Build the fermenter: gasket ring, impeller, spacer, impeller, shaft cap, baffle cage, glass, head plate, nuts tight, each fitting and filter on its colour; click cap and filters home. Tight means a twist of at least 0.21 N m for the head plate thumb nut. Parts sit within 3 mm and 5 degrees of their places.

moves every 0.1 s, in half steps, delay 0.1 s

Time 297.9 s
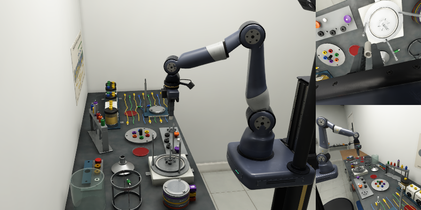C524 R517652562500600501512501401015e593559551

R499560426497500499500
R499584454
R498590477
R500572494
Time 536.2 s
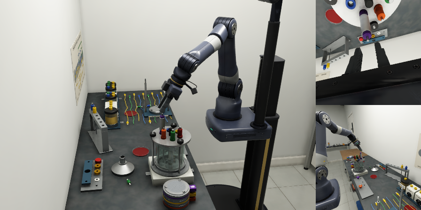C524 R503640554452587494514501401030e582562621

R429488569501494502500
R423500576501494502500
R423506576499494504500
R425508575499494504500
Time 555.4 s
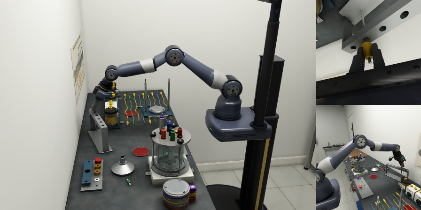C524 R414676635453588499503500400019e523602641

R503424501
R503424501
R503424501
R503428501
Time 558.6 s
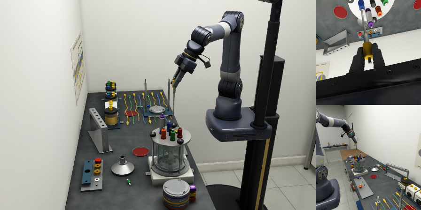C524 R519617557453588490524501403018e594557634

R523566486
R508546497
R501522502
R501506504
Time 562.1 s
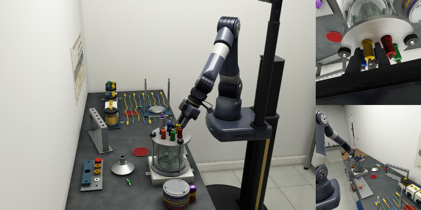C524 R523666554452587488526501403030e586562619

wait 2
R501482502
R501462502500500500515
R501434502
R500420511
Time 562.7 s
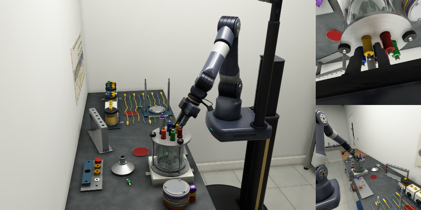C524 R523662554452587488526501403031e587561620

R502444542502500493500
R505482575504500486500
R505518592505500483500
R506538595505500483500
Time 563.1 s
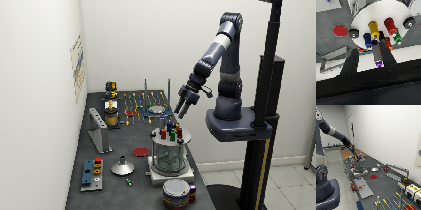C524 R524651562457589489526501404045e592558630

R508548595504500486500
R507550593504500486500
R507554593505500483500
R506556589505500483500
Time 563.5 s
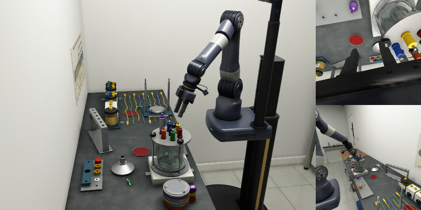C524 R525661582467594491527500404045e594557637

R506558589505500483500
R505558587505498485500
R506560585505498485500
R506564585507500483500
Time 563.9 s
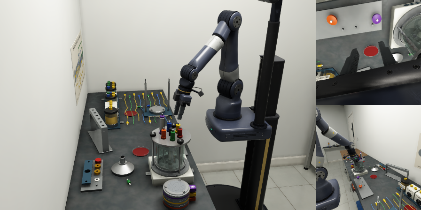C524 R527673601479598494527500404045e590557639

R506566583505500483500
R507570580505500485500
R506572572505500485500
R505572564505500485500
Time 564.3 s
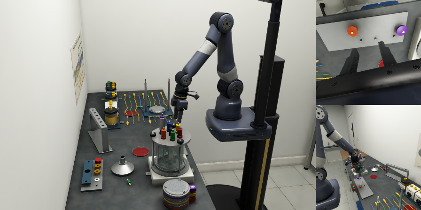C524 R529690621493600497528499404045e575561637

R503558544505500490500
R504540522504500492500
R503520508
R501506502
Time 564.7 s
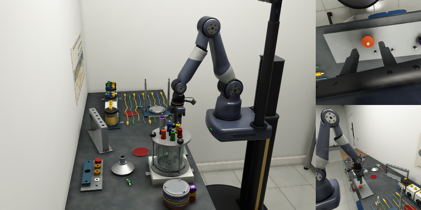C524 R529701628500600499528499404045e564565637

hold
hold
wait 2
R502500499
hold
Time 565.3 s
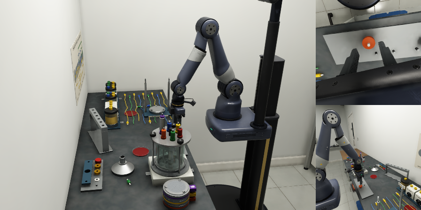C524 R529702628501600500528500404045e563566637

hold
hold
R498516501
R494532500
R494542502500498500500
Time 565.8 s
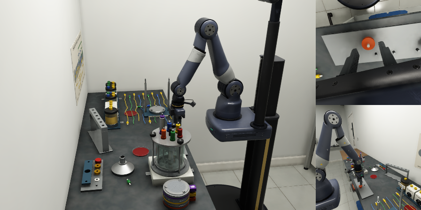C524 R529705628501600500528500404045e560568635

R498542501
R501538502
R503532501
R503518501
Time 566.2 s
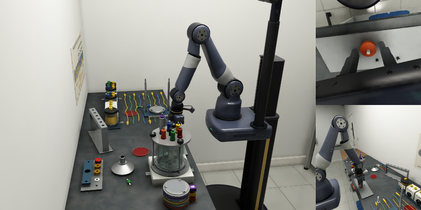C524 R528713628501600500528500404045e553572634

hold
hold
R500498500500500500460
R500500500500500500460
R501500502498500501460
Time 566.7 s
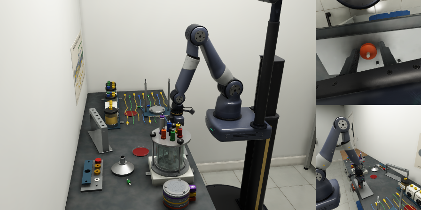C524 R529714628500600500528500404045e550574633

R501500502498500501464
R501498502500500500500
hold
hold
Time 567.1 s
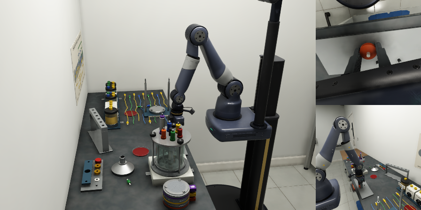C524 R528714628500600499528499404032e550574633

hold
R500486500
R501466497
R500440487500494500500
R494422472500488500500
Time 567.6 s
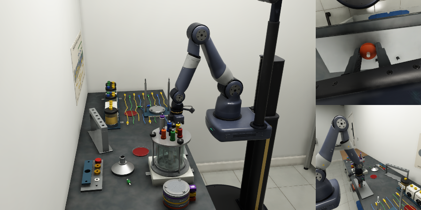C524 R528711628500600499528499404032e554571634

R490414455500484500500
R488412441500482500500
R485414433500480500500
R484418429500480500500
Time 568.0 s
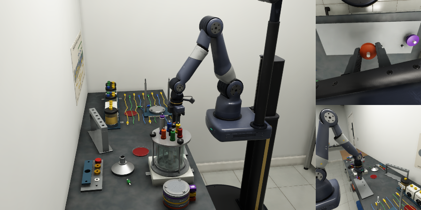C524 R526693619500600500539500408032e570563634

R484420429499480498500
R483420428499480498500
R482424426500482500500
R484426423498482501500
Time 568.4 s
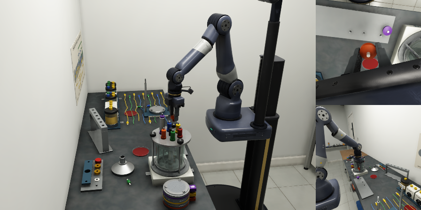C524 R522676603500600500552500415032e578560633

R484426423498480501500
R481426422500480500500
R481430422500482500500
R482432419500482500500
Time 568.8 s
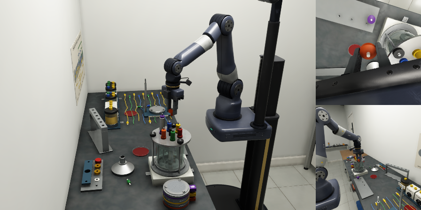C524 R518659586500600500564500423032e579561630

R482434417500480500500
R481438416499480498500
R478442412497480499500
R479450410498480501500
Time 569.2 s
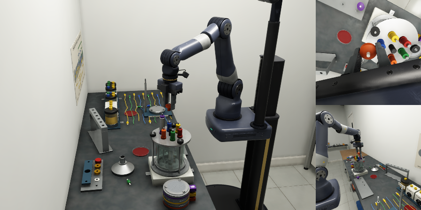C524 R514645567501600501575500433032e575564622

R479468405500480500500
R478492406500482500500
R482532432498484501500
R491562463498486501500
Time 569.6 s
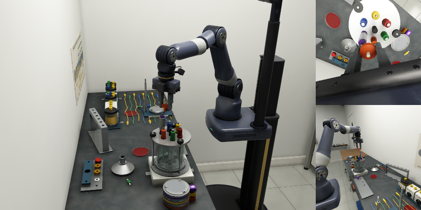C524 R509638547501600501583500445032e567573608

R498560488498492501500
R499544498
R501522502
R501506504
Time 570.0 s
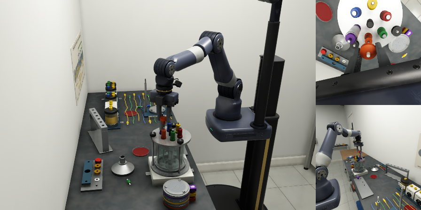C524 R507650541501600500587500451032e564577603

hold
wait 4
R503498503
hold
R501498504
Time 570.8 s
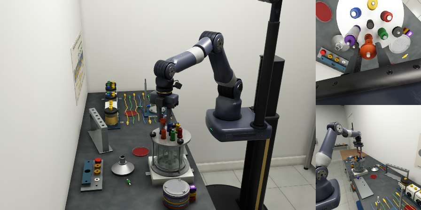C524 R508651542501600500587500450032e564577603

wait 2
R502508499
R502518499
R500520500
R501518502
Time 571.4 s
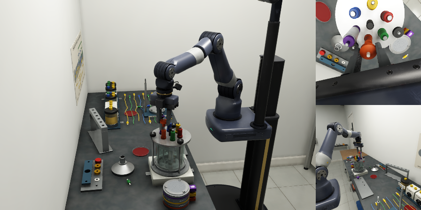C524 R508653541501600500587500450032e564577603

R501516502
R501516504
R501518502
R501524502
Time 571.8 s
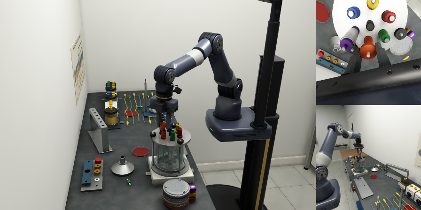C524 R507657541500600500587500450032e563578602

R501530502500500500500
R501536504
hold
hold
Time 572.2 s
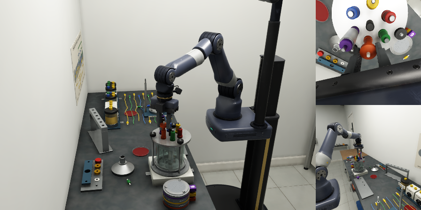C524 R507657541499600499587500450032e563577603

R501528504
R501520504
R501508504
R501498504
R501488504
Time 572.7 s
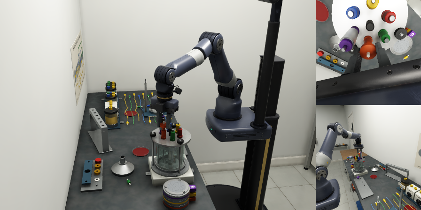C524 R507657541500600499587500450032e563578603

R501482504
R503484503
hold
hold
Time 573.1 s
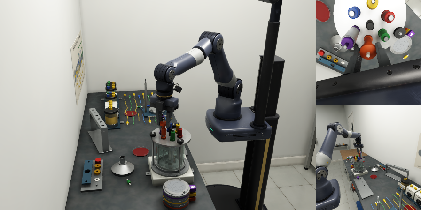C524 R507655541500600500587500450032e564577603

hold
R501506504
R501514504
R501512502
hold
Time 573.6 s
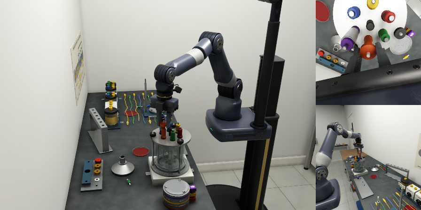C524 R507656541500600500587500450032e564577603

hold
R503498503500500500512
hold
hold
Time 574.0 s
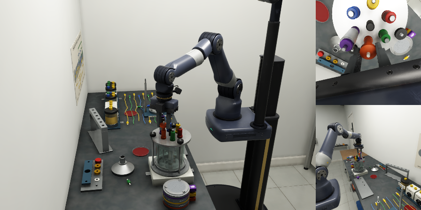C524 R508657541500600500587500450039e563578603

R501498502
hold
hold
R501482502
R501462504500500500503
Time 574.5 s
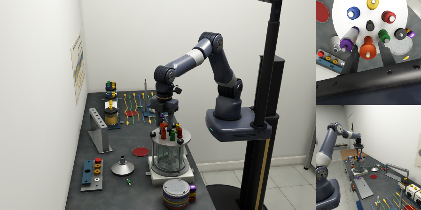C524 R508657541500600500587500450044e563578603

R502434506500502500500
R507420513500508500500
R519436542500518500500
R533468575500528500500
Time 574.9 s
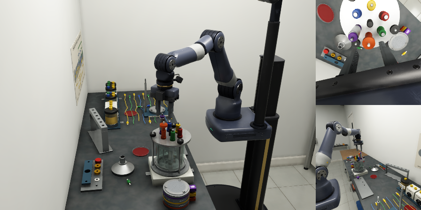C524 R508643543500600500585500447047e565575605

R538498590500534500500
R539520592500534500500
R538538589500534500500
R536546585500534500500
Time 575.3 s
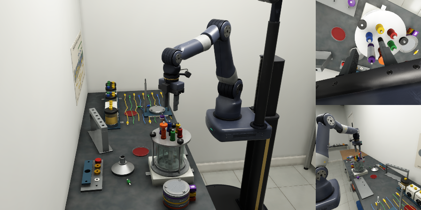C524 R516644562500600500569500428047e574565618

R534554579500534500500
R531562576499534498500
R528574568499534498500
R525580559500534500500
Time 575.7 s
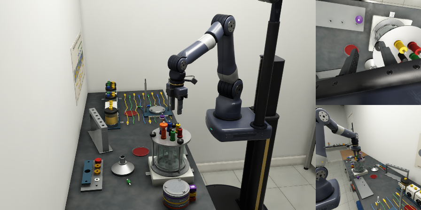C524 R523657578500600499548499412047e581561628

R521586548502534499500
R515592537500534500500
R508598523500530500500
R505598513500526500500
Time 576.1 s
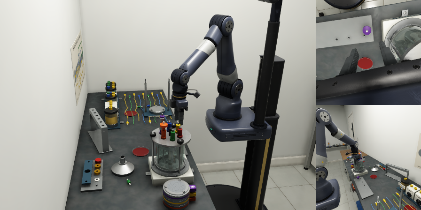C524 R528676588500600500524499403047e579561628

R502598506500516500500
R501592504
R501572502
R501546502
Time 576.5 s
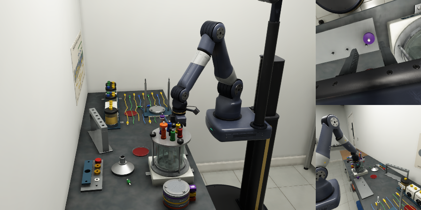C524 R528697589501600500515500401047e568567619

R501520502
R501504502
hold
hold
R499516498
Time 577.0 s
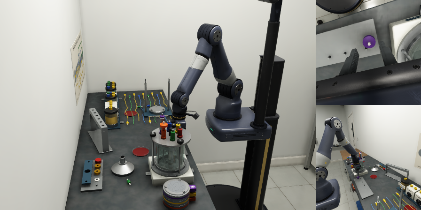C524 R528701589500600500515500401047e564570616

R499534496
R497544499
R499542503
R501538502
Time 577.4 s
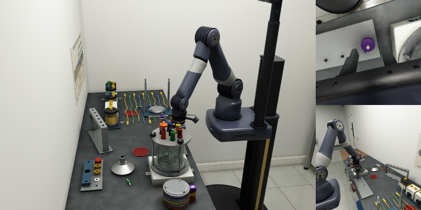C524 R528707588500600500515500401047e560574613

R503532501
R501518502
hold
R501498502
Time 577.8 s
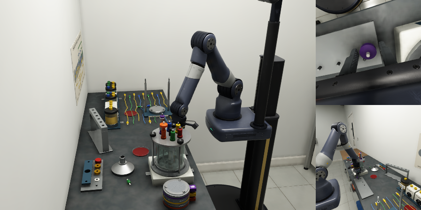C524 R528714588501600500515500401047e556578610

R503498501500500500460
R501498502500500500460
R501498502500500500460
R501498502500500500467
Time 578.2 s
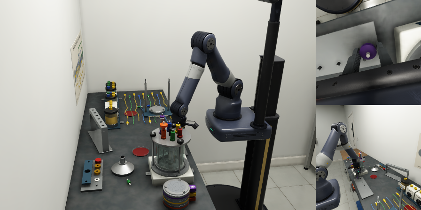C524 R528714588501600500515500401033e556578610

hold
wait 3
R501484502
R501466502
R501438502
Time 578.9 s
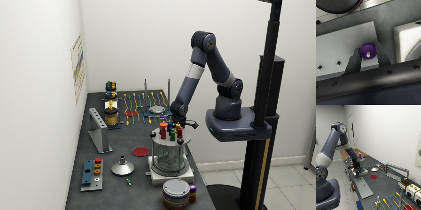C524 R528713588501600500515500401032e557577610

R501414502
R501396504
R501392502
R499392496500500500500
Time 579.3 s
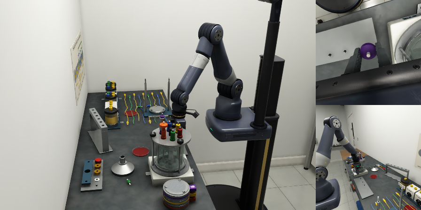C524 R528693588500600500515500401032e571566621

R493396487
R484400472
R475406458
R469410447500502500500
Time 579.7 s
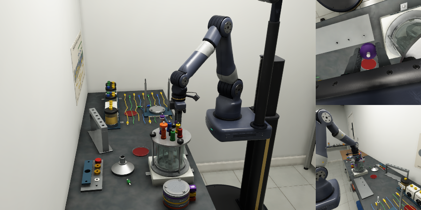C524 R526673585500600500515500401032e578562627

R467416444
R464418441
R464418439
R462420435500502500500
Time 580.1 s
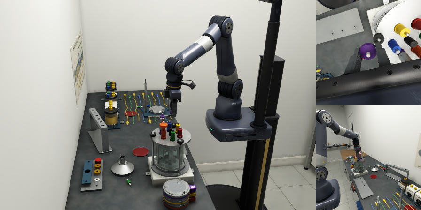C524 R518654573500600500514500401032e578562624

R462424433
R461436431
R462450435
R475486458
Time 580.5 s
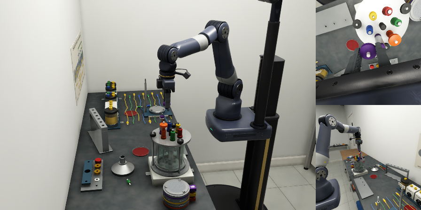C524 R510638558500600500513500401032e571567616

R491520486
R498522501
hold
hold
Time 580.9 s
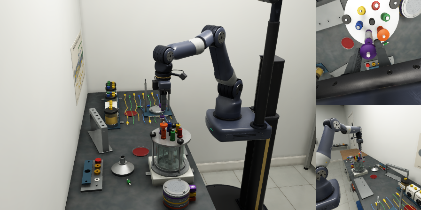C524 R506639552500600500513500401032e567571611

hold
R503510501499502498500
R501518502
R501522502
R501520502
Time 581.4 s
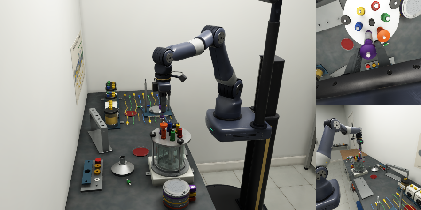C524 R506641552501600500513500401032e566571611

R501518504
R501516504
R501516504
R501526504
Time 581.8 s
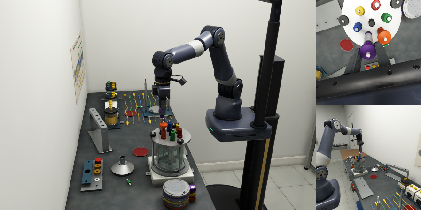C524 R506645552501600500513499401032e566572611

R501532502
R501538502
R501538502
hold
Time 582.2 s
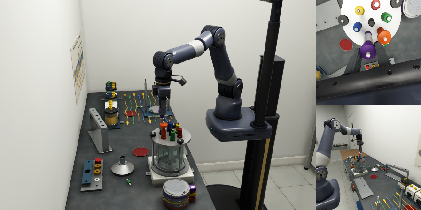C524 R506645552500600499513499401032e566572611

hold
R503530503
R503522503
R501510502
R501498502
R503488503
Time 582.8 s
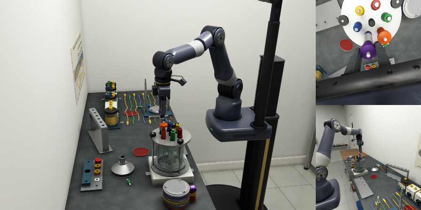C524 R506645552500600500513500401032e566572611

R503482503
R503484503
hold
hold
